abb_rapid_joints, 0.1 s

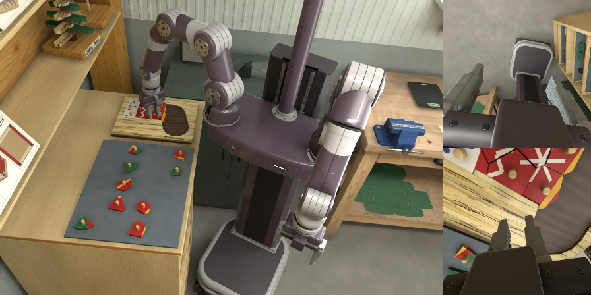R joints 102 22 58 79 0 21 14, -15 -535 77, 0 -1 -100, -90 44 0, 25. L joints 3 16 16 115 0 33 -3, 393 207 236, 0 0 -100, 0 -100 0, 94. Torso joints 875. Base. Camera 950 193 1127, -64 -27 -72, -45 89 7
T_ROB_R: MoveAbsJ [102.2,21.9,57.7,79.2,-0.2,20.7,14.4], vmax, fine, tool0;
T_ROB_R: g_MoveTo 24.6;
T_ROB_L: MoveAbsJ [3.2,16.2,15.8,115.0,-0.1,33.0,-3.1], vmax, fine, tool0;
T_ROB_L: g_MoveTo 94.0;
Set_torso [875.0];
Set_base [0.0,0.0,0.0];

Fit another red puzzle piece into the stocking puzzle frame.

T_ROB_R: MoveAbsJ [93.0,19.8,58.9,82.2,0.2,18.8,22.4], vmax, fine, tool0;
T_ROB_L: MoveAbsJ [3.3,16.2,15.8,115.0,0.0,33.1,-3.3], vmax, fine, tool0;
Set_base [-0.1,-0.1,0.0];
